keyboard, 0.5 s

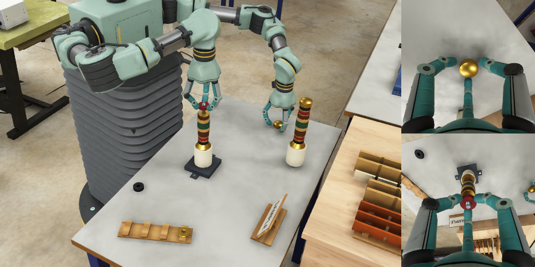R 13 643 982, 0 100 0, 94 0 34, 27, tips 0 -21 146, 19 11 145, -19 11 145. L 294 872 1202, 0 100 0, 77 0 64, 50, tips 0 33 146, 29 -17 147, -28 -16 147. Base. Camera 888, 0 61 79, 100 -1 0

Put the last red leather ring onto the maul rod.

R> f9 x15 thumb 0 -7 3 index 9 5 5 middle -9 5 5
